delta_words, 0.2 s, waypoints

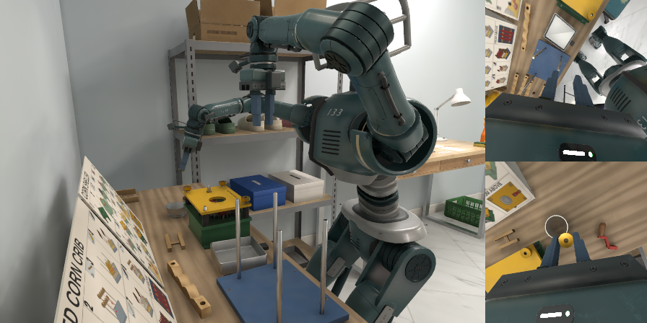R -233 273 1148, -34 94 -5, -16 0 99, 26. L 49 70 769, -1 100 0, 77 1 64, 30. Base. Camera 455, 0 22 98, 100 2 0

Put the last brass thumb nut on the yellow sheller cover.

R right 20 near 50 tipaway 0 close 26 L right 0 tipaway 0 B500500500
